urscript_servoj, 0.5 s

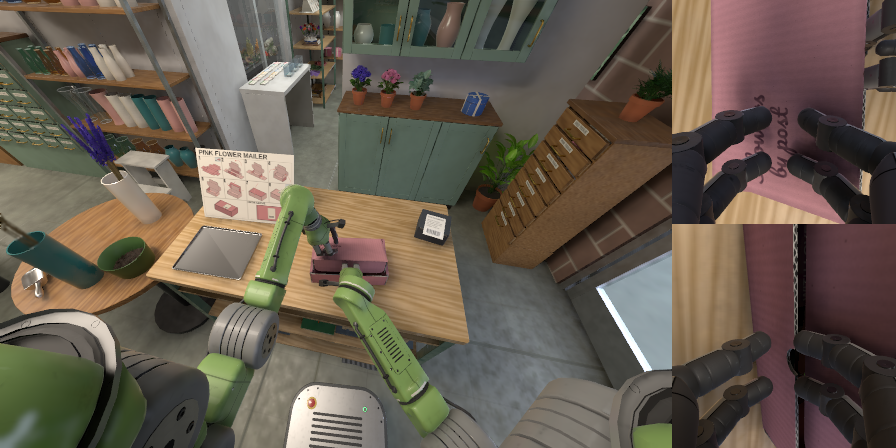R joints -38 -40 63 81 6 -89 62, 461 -6 77, 58 3 -81, 81 4 58, 15, tips 18 -16 146, 18 15 146, -18 15 146, -18 -17 147. L joints -7 -15 84 38 57 -119 52, 540 66 140, 14 -30 -94, -99 -4 -13, 17, tips 18 17 146, 18 -16 146, -18 -17 146, -18 11 144. Torso joints 783. Base. Camera 108 7 767, 65 6 -76, 9 -100 0
servoj([-0.6637, -0.6900, 1.1024, 1.4111, 0.1052, -1.5568, 1.0783]) # right
rq_move(225) # right
set_thumb([0.018, -0.016, 0.146]) # right
set_index([0.018, 0.015, 0.146]) # right
set_middle([-0.018, 0.015, 0.146]) # right
set_ring([-0.018, -0.017, 0.147]) # right
servoj([-0.1279, -0.2572, 1.4691, 0.6596, 0.9950, -2.0774, 0.9145]) # left
rq_move(221) # left
set_thumb([0.018, 0.017, 0.146]) # left
set_index([0.018, -0.016, 0.146]) # left
set_middle([-0.018, -0.017, 0.146]) # left
set_ring([-0.018, 0.011, 0.144]) # left
set_torso([0.783])
set_base([0.000, 0.000, 0.0000])

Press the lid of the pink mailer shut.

servoj([-0.7098, -0.7785, 1.1549, 1.4873, 0.1200, -1.6421, 1.1442]) # right
rq_move(226) # right
set_index([0.018, 0.015, 0.147]) # right
set_middle([-0.018, 0.013, 0.146]) # right
servoj([-0.1293, -0.2704, 1.4650, 0.6678, 0.9891, -2.0675, 0.9088]) # left
rq_move(220) # left
set_thumb([0.018, 0.016, 0.146]) # left
set_ring([-0.018, 0.026, 0.149]) # left
set_base([0.000, 0.000, 0.0003])
